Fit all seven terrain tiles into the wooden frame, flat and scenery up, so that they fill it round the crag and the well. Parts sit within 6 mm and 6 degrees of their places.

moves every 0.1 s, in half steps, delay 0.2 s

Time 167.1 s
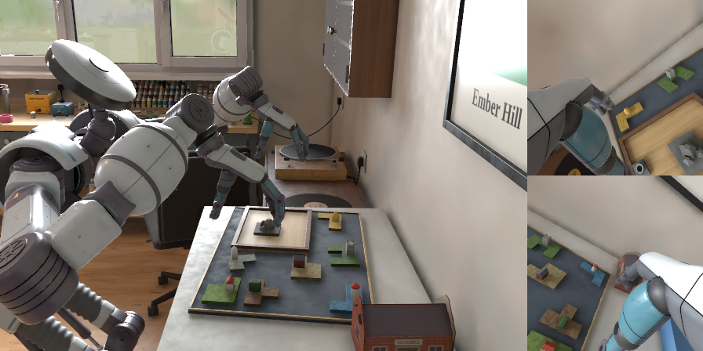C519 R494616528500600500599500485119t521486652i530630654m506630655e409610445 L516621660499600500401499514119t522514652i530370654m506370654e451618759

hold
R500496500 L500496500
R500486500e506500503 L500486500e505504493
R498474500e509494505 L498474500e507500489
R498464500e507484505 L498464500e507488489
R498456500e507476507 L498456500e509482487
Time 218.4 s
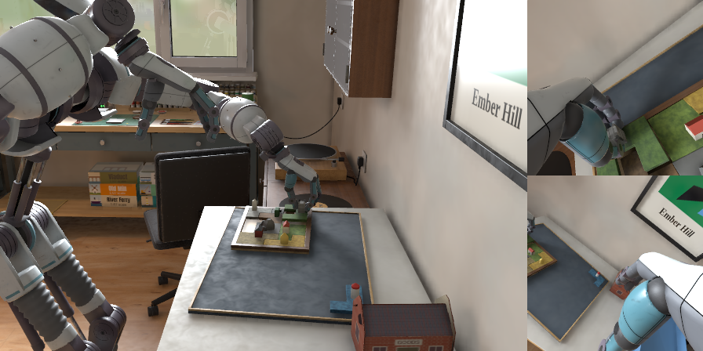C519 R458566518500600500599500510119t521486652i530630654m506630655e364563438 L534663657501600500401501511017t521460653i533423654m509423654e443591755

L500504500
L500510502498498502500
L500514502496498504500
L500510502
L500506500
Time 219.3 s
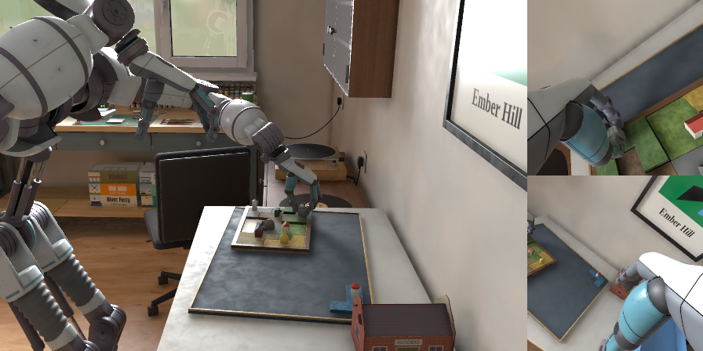C519 R458566518500600500599500510119t521486652i530630654m506630655e364563438 L534666657499600499401499510017t521460653i533423654m509423654e443592755

L500508502
L500506502
L500504500
hold
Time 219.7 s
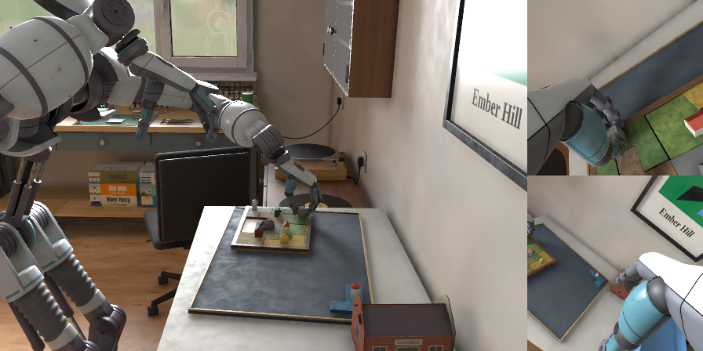C519 R458566518500600500599500510119t521486652i530630654m506630655e364563438 L534667658499600499401499510017t521460653i533423654m509423654e443592755

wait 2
Lt501493498i499504499m500504499
L500500500t500499500i500501500m500501500
Lt500501500i500499500m500499500
L500500500i500499500
Lt500501500i500499500m500499500
L500496500i500498500m500499500
L502478498t500505500i500495500m500494500
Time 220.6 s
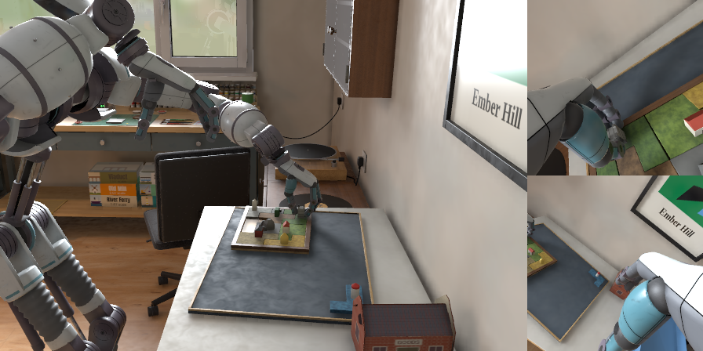C519 R458566518500600500599500510119t521486652i530630654m506630655e364563438 L534667657499600499401499510020t521463653i533421655m509422654e443592755

L503458490500498500500t500507500i500494500m500492500
L508436459500492500500i500495500m500494500e534486476
R500500500 L514430424502486500500e561494450
L523450389502480500500e586512415
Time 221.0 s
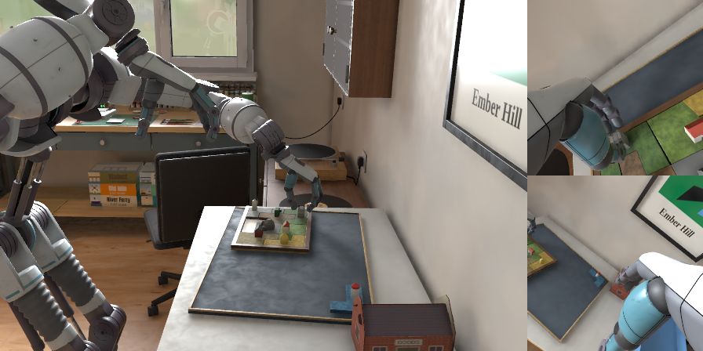C519 R458566519500600500599500510119t521486652i530630654m506630655e364563438 L534659654499600499400499508033t521469653i533416655m509414654e445591754

L527480369502476500500e596528392
L528500360502476500500e596534374
L528502360502476500500e589532364
L528498362500474500500e580526357
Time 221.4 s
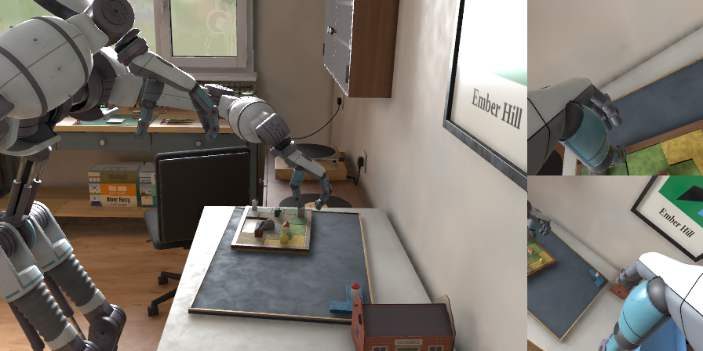C519 R458566518500600500599500510119t521486652i530630654m506630655e364563438 L540653629499600499400499492035t521470653i533415655m509414654e464595733

L526500363500474500500e570524352
L528500362502476498500e561518347
L528500362502476498500e550512342
L528500362502474498500e540508339
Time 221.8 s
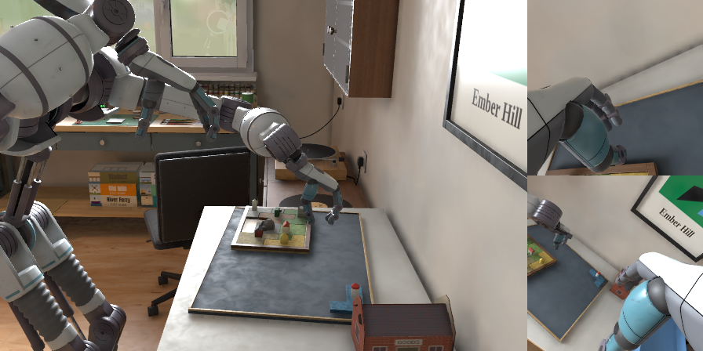C519 R458566518500600500599500510119t521486652i530630654m506630655e364563438 L546653600499600499404499474035t521470653i533415655m509414654e479600702

L528500362502474498500e530502336
L526502363502476498500e519498333
R500498500502500498500 L526498363500476498500e507492328
L526500363500476498500e494486324
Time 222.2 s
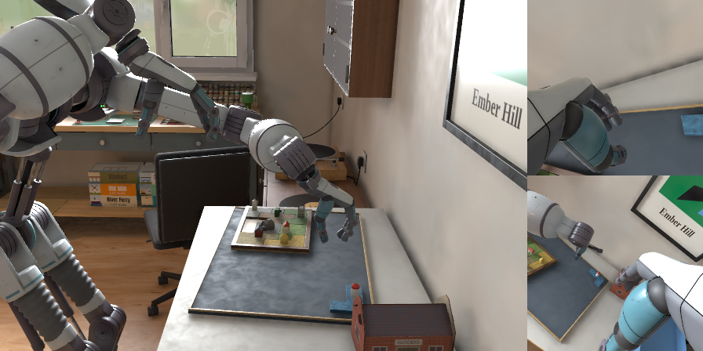C519 R458566518500600500599500510119t521486652i530630654m506630655e364563438 L552653572499600500410499456035t521470653i533415655m509414654e486600667

R498500500 L527504365500476498500e486466321
L522512379502478498500e479444335
L520516403502482496500e474446358
L514524444500490496500e475478412
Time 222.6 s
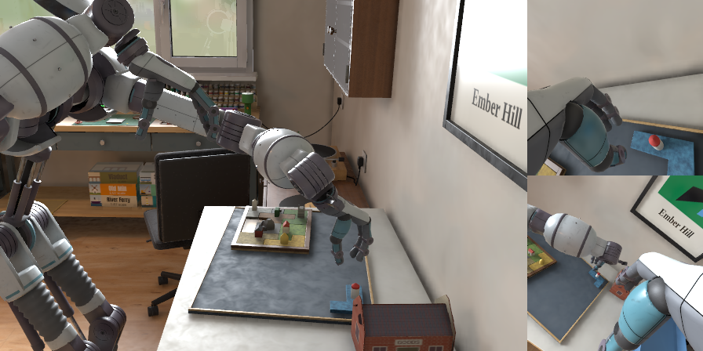C519 R458566518501600500599499510119t521486652i530630654m506630655e363563438 L557654544498600501419499441035t521470653i533415655m509414654e483593630

L506526479
L504518500
L502508502
hold
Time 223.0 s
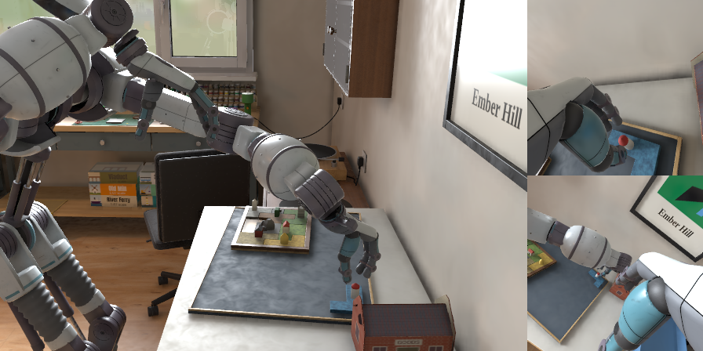C519 R458566518501600501599499510119t521486652i530630654m506630655e363563438 L559658536499600501422500438035t521470653i533415655m509414654e479591618

hold
hold
hold
L500516502t501496500i500503500m500502500
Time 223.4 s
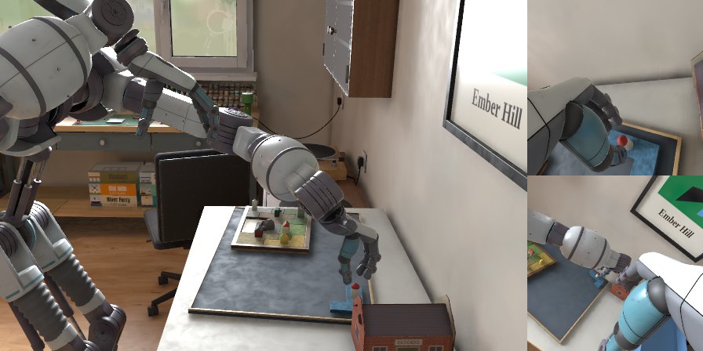C519 R458566518501600501599499510119t521486652i530630654m506630655e363563438 L559658536500600501422500438035t521470653i533415655m509414654e480591618

L500534502t501493500i500507500m500506500
L500546500t500490500i500510500m500509500
L500544498t500489500i500511500m500511500
L500534500t500497500i500505500m500506500
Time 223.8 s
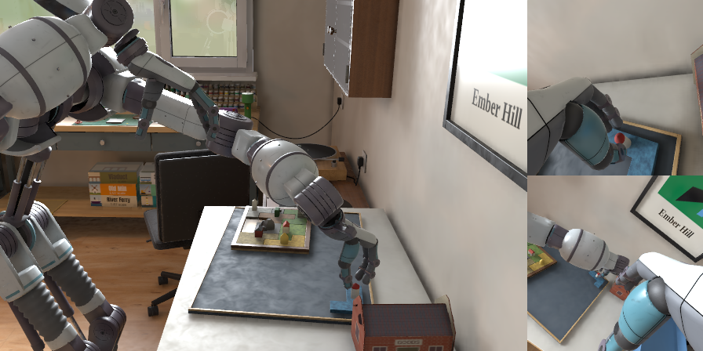C519 R458566519501600501599499510119t521486652i530630654m506630655e363563438 L559665537499600501422500438019t521462653i534423655m509421654e478594617

L500520500t500497500i500504500m500504500
R500500500 L500510500t500499499m500499500
L498506500t501493498i499504499m500502499
Lt501489497i499505498m500504498
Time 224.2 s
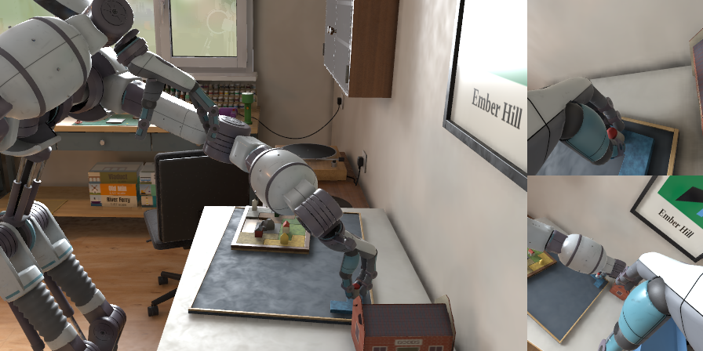C519 R458566518501600501599499510119t521486652i530630654m506630655e363563438 L559669537500600501422500438012t521459653i534427655m509425654e477597616

L500502500t501490497
Lt501492498m500503499
L500498500t501493498
L500480502
L497460506500504500500e519478526
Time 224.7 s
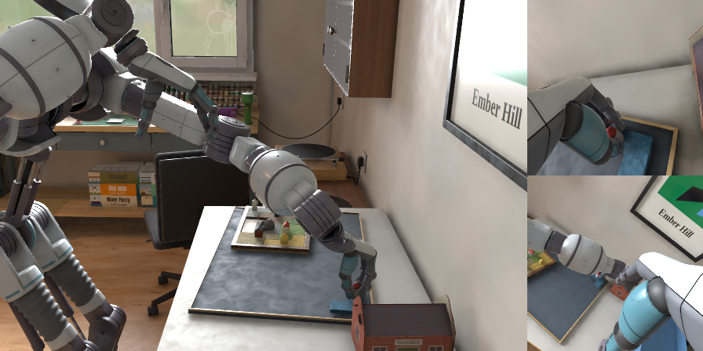C519 R458566518501600501599499510119t521486652i530630654m506630655e363563438 L559669537500600501422500438010t521458653i534428655m509426654e477597616

L488442521500520500500t501492498
L476434541500534500500m500504499
L469434555500542502500t501490497i499505498
L460452566500554502500t501489497i499506498m500505498
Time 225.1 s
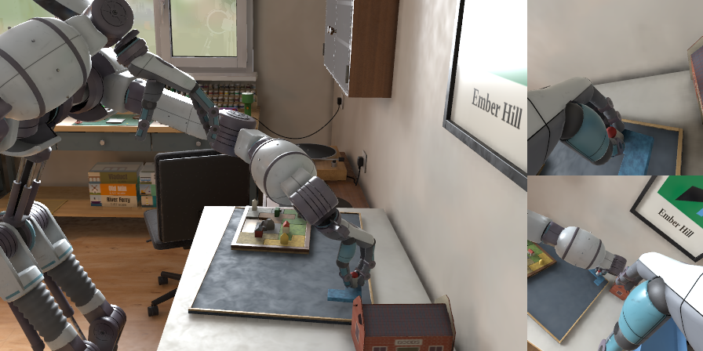C519 R458566518501600501599499510119t521486652i530630654m506630655e363563438 L556659540501600501414501449010t521458653i534428655m509426654e483593630

L453474577500564502500e525486670
L446490586500572502500e512488680
L441494592498578502500e497488685
L438498599498582502500e481488687
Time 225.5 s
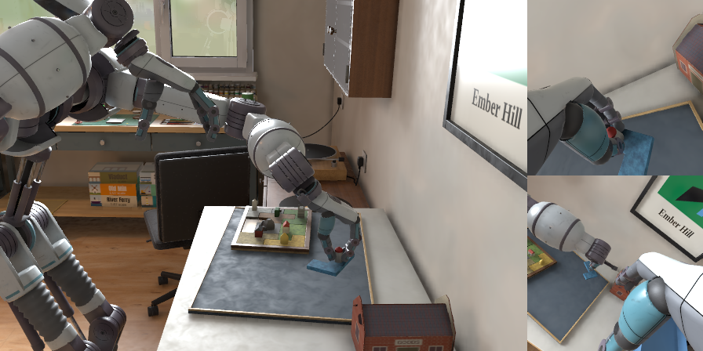C519 R458566518501600501599499510119t521486652i530630654m506630655e362563438 L547652556501600501400502490010t522457653i534428654m509426654e489590664

L434500605500586502500e466482684
L434500605500590504500e455476675
L436500601498586504500e451468656
L441500596498582504500e453452631
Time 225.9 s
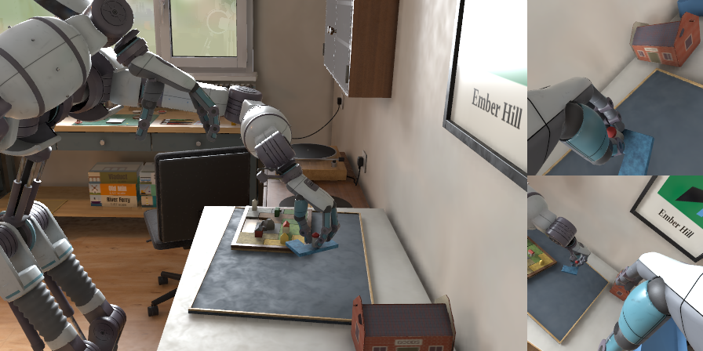C519 R458566519501600501599499510119t521486652i530630654m506630655e362562438 L533652577502600501414501550010t522457653i534428654m509426654e483586702

L448498586498574502500e456450605
L453496577498566502500
L455500573500562504500
L457500571500560504500
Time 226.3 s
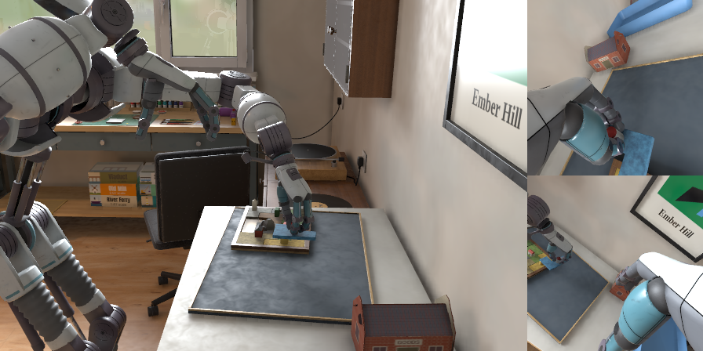C519 R458566518501600501599499510119t521486652i530630654m506630655e363563438 L522652595502600500452501588010t522457653i534428654m509426654e473577725

L459500570500560504500
L457500573500562502500e462520544
L452500579500568502500e458552540
L447500588500574504500e455566537
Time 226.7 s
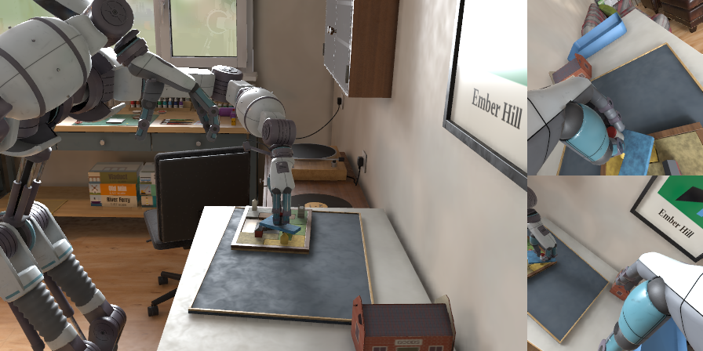C519 R458566518501600501599499510119t521486652i530630654m506630655e363563438 L512652610501600500495500600010t522457653i534428654m509426654e465577737

L441504596502582504500e465546530
L440500603502588502500e474514523
L441502596502582504500e484500518
L450504579502570504500e489496511
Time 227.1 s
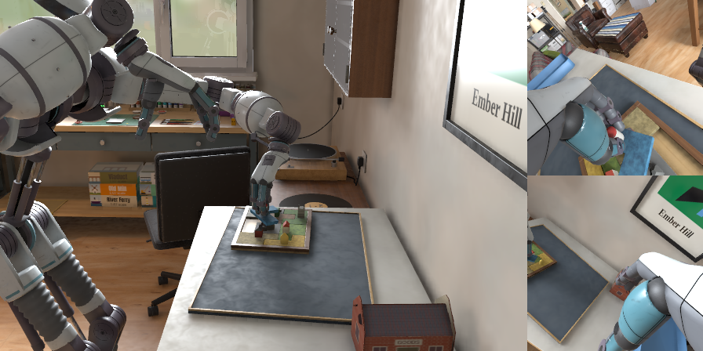C519 R458566519501600501599499510119t521486652i530630654m506630655e363563438 L500652630501600499551500586010t522457653i534428654m509426654e457586744

L465524554502548504500e496504502
L486546525502524502500e501514494
L497556506e505522489
L502542500e505516491
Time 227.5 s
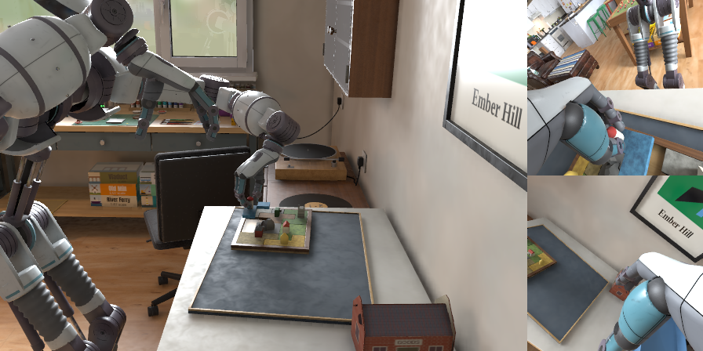C519 R458566518501600501599499510119t521486652i530630654m506630655e363563438 L492657642500600499578501563010t522457653i534428654m509426654e455587746

L500524500
L500510500
hold
hold
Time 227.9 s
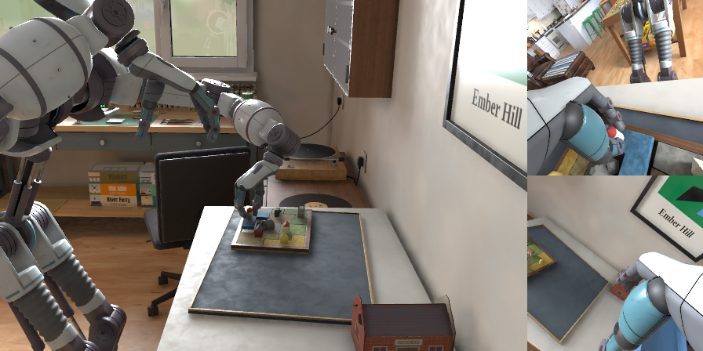C519 R459566518501600501599499510119t521486652i530630654m506630655e363563438 L492663642499600499578501562010t522457653i534428654m509426654e455590745

hold
L500506502502502500500
L500510502502504500500
L500510500500504500500
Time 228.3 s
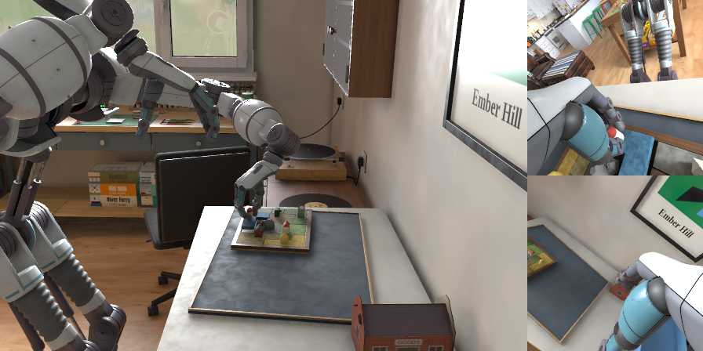C519 R458566518501600501599499510119t521486652i530630654m506630655e363563438 L492663642499600500579501562010t522457653i534428654m509426654e455590745

L500506500
L500506500
L500506500
L500506500
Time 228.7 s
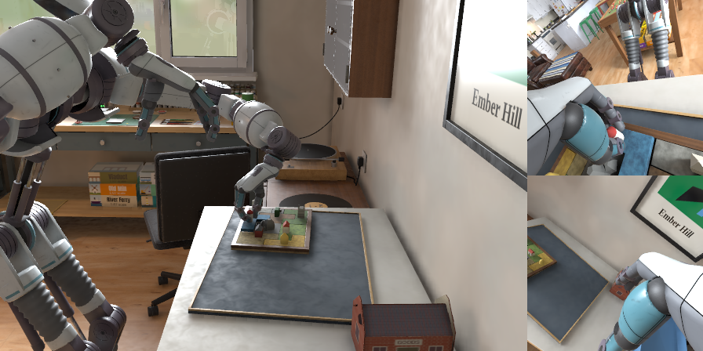C519 R458566518501600501599499510119t521486652i530630654m506630655e363563438 L492665642499600500580501560010t522457653i534428654m509426654e456591744

L500508500
L500508500
L500506500
L500504500
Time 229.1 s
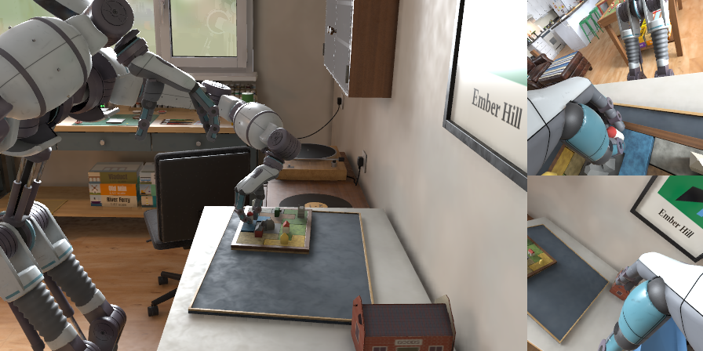C519 R458566518501600501599499510119t521486652i530630654m506630655e363563438 L492667642499600500580501560010t522457653i534428654m509426654e455591744

L500504500
hold
hold
Lt501492498i499504499m499504498
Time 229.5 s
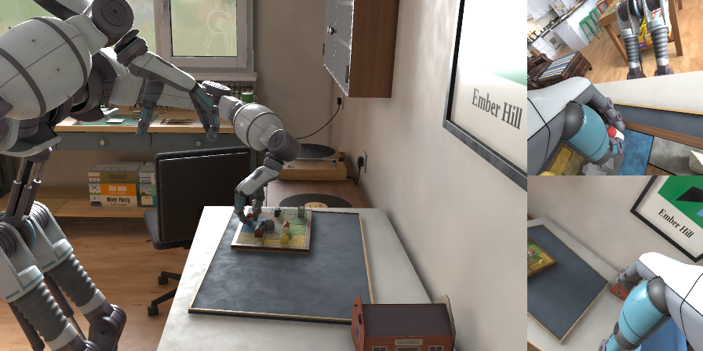C519 R458566518501600501599499510119t521486652i530630654m506630655e363563438 L492668642499600500580501560010t522457653i534428655m509426654e455592744

L500498500t500497499i500501499m500501499
Lt500501500i500499500m500499500
L500498500
Lt500501500i500499500m500499500
L500496500t500501500i500499500m500499500
L500482500t500503500i500497500m500497500
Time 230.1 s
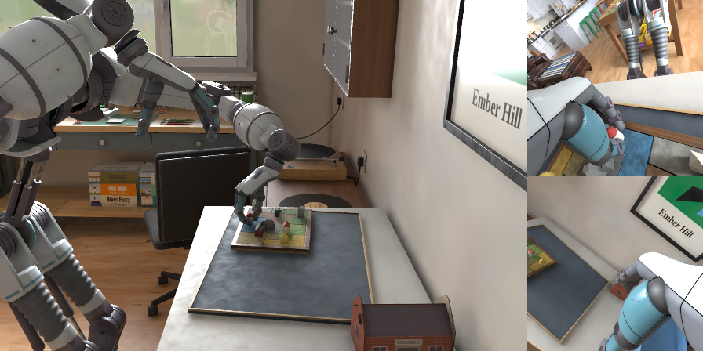C519 R458566518501600501599499510119t521486652i530630654m506630655e363563438 L492667642499600500580501560013t521459653i534426655m509424654e455592744

L498464498t500507500i500492500m500493500
L489436495t500510500i500489500m500490500e499472508
L477414492t500512500i500488500m500489500e497462512
L446402479t500512500i500489500m500489500e494462517
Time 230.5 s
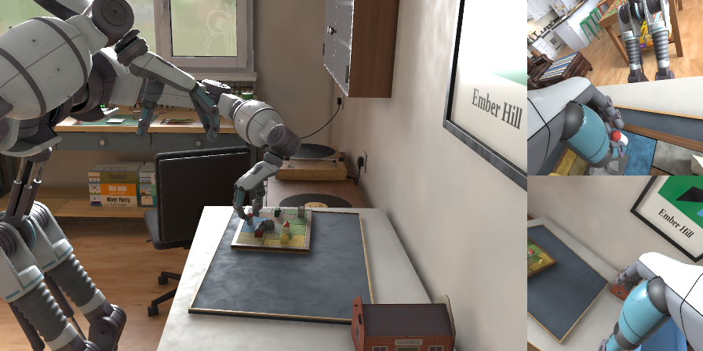C519 R459566518501600501599499510119t521486652i530630654m506630655e363563438 L491660642499600500580501560027t521465653i534418655m509417654e455589745

L414404464500498500500t500512500i500489500m500489500e492468517
L397404458t500511500i500490500m500490500e493468515
L399406460500498502500t500507500e497470510
L425434471
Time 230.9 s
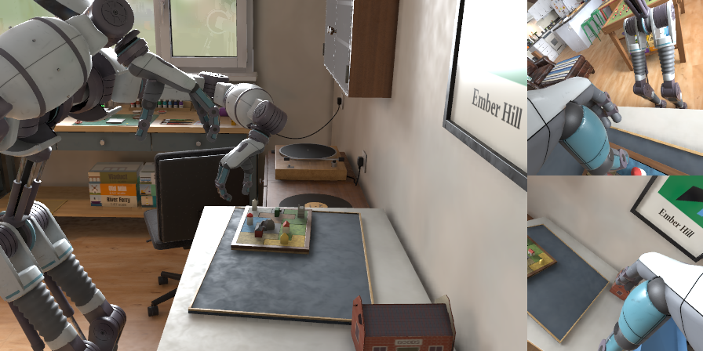C519 R458566518501600501599499510119t521486652i530630654m506630655e363563438 L476639636501600500579499561055t521480653i534404655m509403654e454581749

L458462484500498502500
L483486494
hold
L500500500498500502500
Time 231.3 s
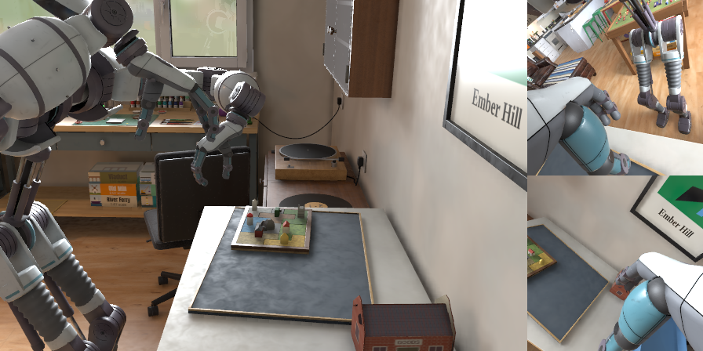C519 R458566518501600501599499510119t521486652i530630654m506630655e363563438 L465629631501600501578499562062t521483653i534401655m509401654e454578749

hold
hold
hold
hold
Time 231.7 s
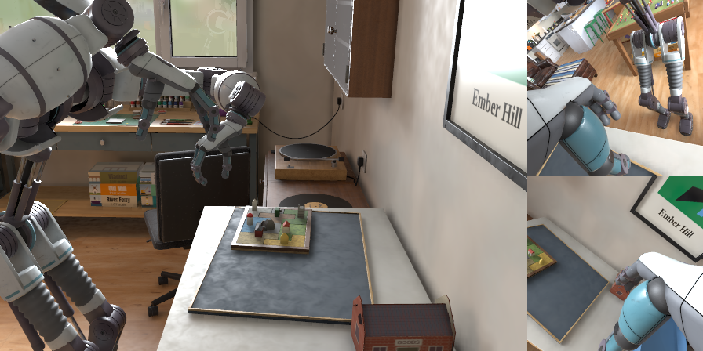C519 R458566518501600501599499510119t521486652i530630654m506630655e363563438 L465629631500600500578500562062t521483653i534401655m509401654e454578749

hold
hold
hold
hold
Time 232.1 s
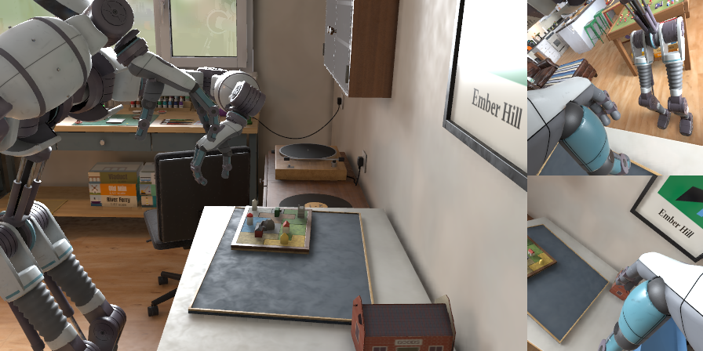C519 R458566518501600501599499510119t521486652i530630654m506630655e363563438 L465629631500600500578500562062t521483653i534401655m509401654e454578749

hold
hold
hold
